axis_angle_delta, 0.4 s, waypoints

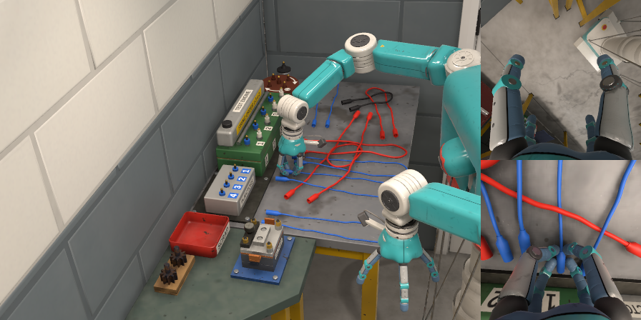R 525 -295 813, 5 -1 -100, 81 58 4, 17, tips 0 -12 124, 13 0 124, 0 19 123, -19 0 123. L 327 346 984, 0 -1 -100, -1 -100 1, 126, tips 0 73 123, 73 0 123, 0 -73 123, -73 0 123. Base. Camera 528 1244 1881, 8 -83 -55, -100 -4 -9

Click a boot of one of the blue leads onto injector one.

right position: 0.0 -0.1 -0.3; rotation: -0.60 -0.61 -0.52 0.1; gripper: 0.0; thumb: 0.0 2.1 -1.4; index: -2.9 0.0 -2.1; middle: 0.0 -3.0 -1.8; ring: 3.0 0.0 -1.8
left position: 0.1 0.0 0.0
base: 0.0 0.0 0.0
